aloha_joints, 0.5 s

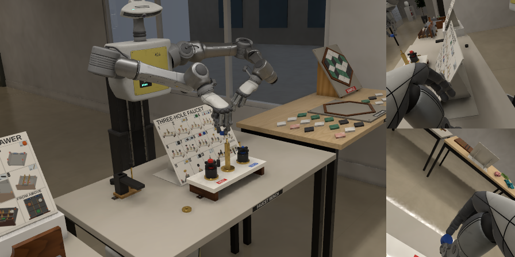R joints 89 52 -93 107 53 -62 87, 715 -118 263, -1 0 -100, 100 3 -1, 7, tips 16 34 134, 17 67 135, 7 48 70, -11 46 62. L joints 35 87 -54 107 -49 65 125, 405 305 220, -41 -12 -91, -28 96 0, 54, tips 13 -16 134, 25 -86 135, 7 -86 135, -11 -44 71. Torso joints 807. Base. Camera 1692 -1122 717, -72 63 -30, 67 74 -6
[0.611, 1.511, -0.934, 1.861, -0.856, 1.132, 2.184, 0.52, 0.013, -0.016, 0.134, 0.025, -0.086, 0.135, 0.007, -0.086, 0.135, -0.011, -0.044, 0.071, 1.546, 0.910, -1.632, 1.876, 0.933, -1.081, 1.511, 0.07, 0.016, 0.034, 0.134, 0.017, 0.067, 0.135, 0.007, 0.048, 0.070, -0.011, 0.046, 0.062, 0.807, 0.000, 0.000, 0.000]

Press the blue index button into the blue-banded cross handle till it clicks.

[0.612, 1.512, -0.933, 1.863, -0.854, 1.132, 2.186, 0.52, 0.013, -0.015, 0.134, 0.025, -0.086, 0.135, 0.007, -0.086, 0.135, -0.011, -0.044, 0.072, 1.513, 0.679, -1.647, 1.832, 0.821, -1.128, 1.620, 0.00, 0.017, 0.041, 0.132, 0.018, 0.059, 0.133, 0.007, 0.048, 0.069, -0.011, 0.046, 0.062, 0.806, 0.000, 0.000, 0.000]
